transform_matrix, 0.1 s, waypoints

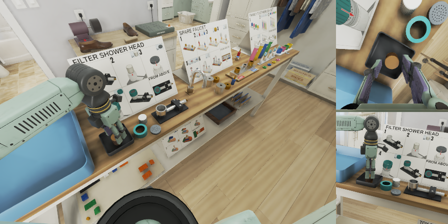R 583 64 896, -1 0 -100, -70 -71 1, 52. Camera 231 -27 1339, 64 -23 -73, -34 -94 0
matrix: 0.710 -0.704 -0.005 0.583 -0.704 -0.710 -0.004 0.064 -0.001 0.007 -1.000 0.896; gripper: 0.052

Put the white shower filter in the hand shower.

matrix: 0.704 -0.711 -0.004 0.583 -0.711 -0.704 -0.002 0.064 -0.001 0.004 -1.000 0.926
